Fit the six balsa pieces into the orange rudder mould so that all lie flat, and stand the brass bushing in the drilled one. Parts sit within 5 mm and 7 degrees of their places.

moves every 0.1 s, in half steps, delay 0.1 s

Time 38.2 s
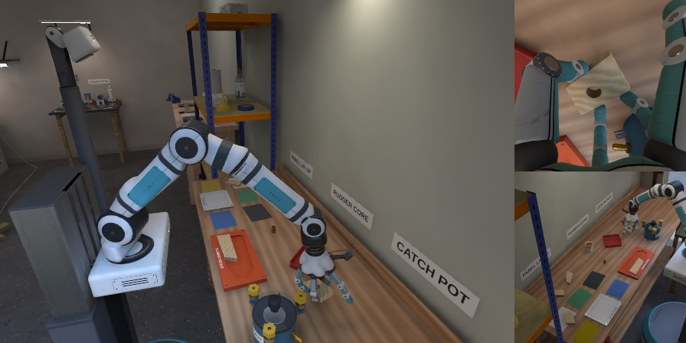C523 R545677425517599498421512440057t500463646i598468640m522530646r479529646l402468640e453554430

R454484574486438467500
R452486573483436469500
R448486574480434472500
R447486575477434478500
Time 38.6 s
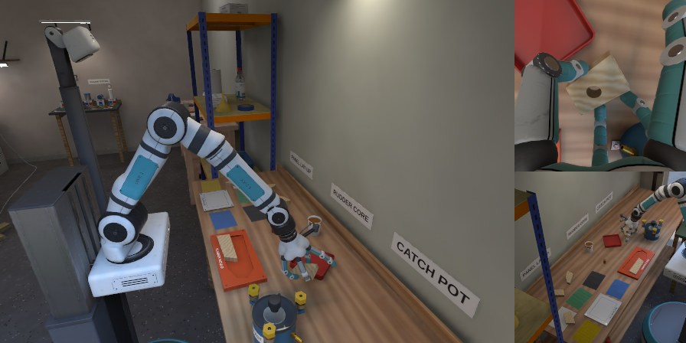C523 R536673441541591501460519410057t500463646i598468640m522530646r479529646l402469640e439544436

R445488574475432485500
R444490575472430493500
R441490575470428497500
R440490573472428499500
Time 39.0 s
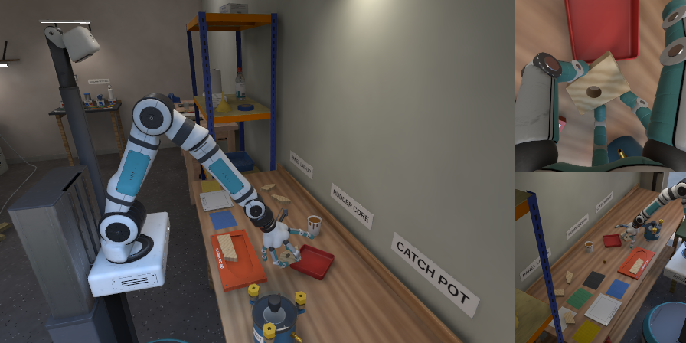C523 R525671457549587508511503401057t500463646i598468640m522530646r479529646l402469640e429539440

R438492572472428499500
R435492572472428501500
R434494567473430508500
R436494566474432516500
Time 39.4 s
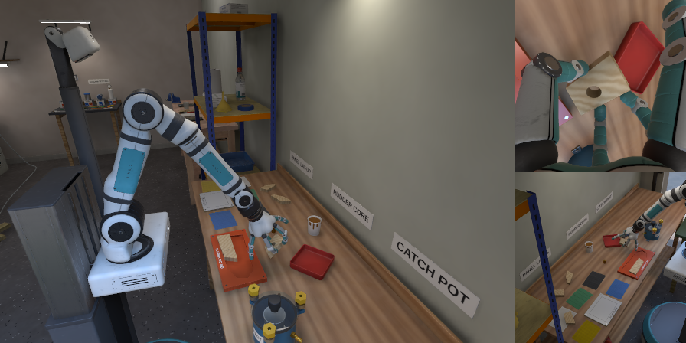C523 R511670472544589514560482422057t500463646i598468640m522530646r479529646l402469640e421536443

R437498562473434524500
R437500559474436528500
R436502558476438533500
R435506556477440537500
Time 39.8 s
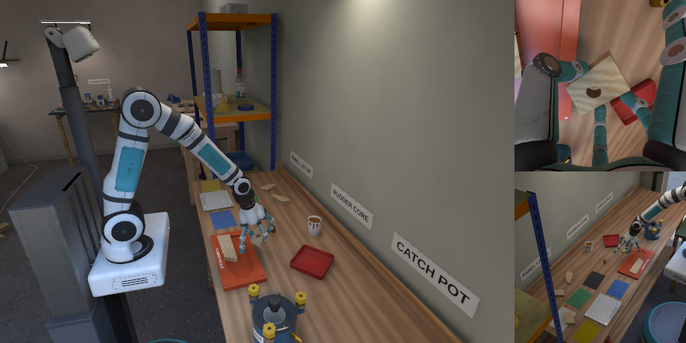C523 R497670486524596512591482464057t500463646i598468640m522530646r479529646l402469640e419536446

R432514556480442534500
R432524553484446530500
R444532540490456522500
R460536525495468512500
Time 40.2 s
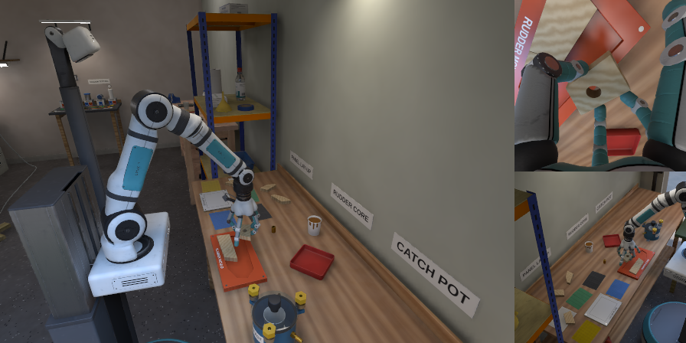C523 R482673498498600501600502507057t500463646i598468640m522530646r479529646l402469640e424539455

R478528512498480507500
R491516502500490503500
hold
hold
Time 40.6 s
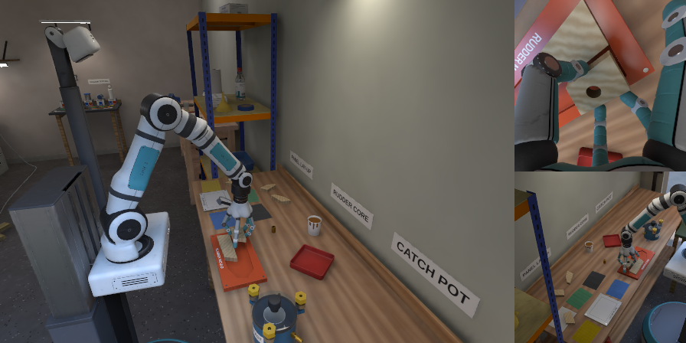C523 R477679501491600497597509524057t500463646i598468640m522530646r479529646l402469640e427542460

hold
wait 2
R500498497t500505498m501497500r499497500
hold
hold
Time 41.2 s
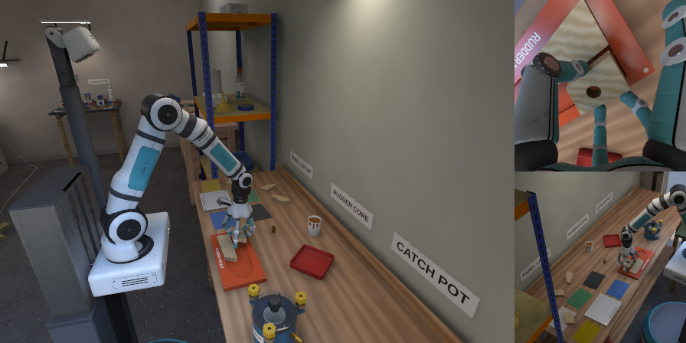C523 R477679501491600497597509524057t500464646i598468640m522530646r478530646l402469640e427542460

hold
R497506497
R497514497
R499516496
